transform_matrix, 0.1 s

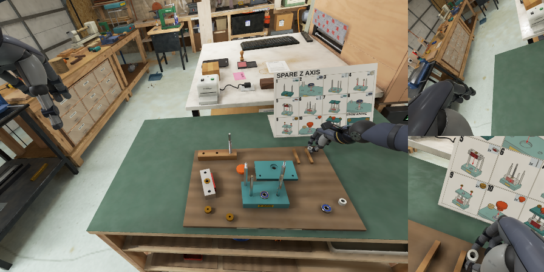R 542 -498 27, 21 31 -93, 83 -55 0, 7, tips 15 32 124, 15 63 125, 7 44 69, -10 41 61, -21 40 55. L 584 221 497, 0 0 -100, -100 0 0, 96, tips 15 12 123, 21 -106 124, 4 -106 125, -13 -107 122, -28 -104 102. Base. Camera 188 97 646, 72 -26 -64, -44 -89 -13
right matrix: 0.512 0.834 0.206 0.542 0.774 -0.552 0.312 -0.498 0.374 0.000 -0.928 0.027; gripper: 0.007; thumb: 0.015 0.032 0.124; index: 0.015 0.063 0.125; middle: 0.007 0.044 0.069; ring: -0.010 0.041 0.061; little: -0.021 0.040 0.055
left matrix: 0.000 -1.000 0.000 0.584 -1.000 0.000 0.000 0.221 0.000 0.000 -1.000 0.497; gripper: 0.096; thumb: 0.015 0.012 0.123; index: 0.021 -0.106 0.124; middle: 0.004 -0.106 0.125; ring: -0.013 -0.107 0.122; little: -0.028 -0.104 0.102
base: 0.000 0.000 0.000

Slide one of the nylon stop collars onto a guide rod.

right matrix: 0.512 0.834 0.206 0.543 0.774 -0.552 0.312 -0.498 0.374 0.000 -0.928 0.027; gripper: 0.000; thumb: 0.015 0.034 0.124; index: 0.016 0.059 0.124; middle: 0.006 0.044 0.069
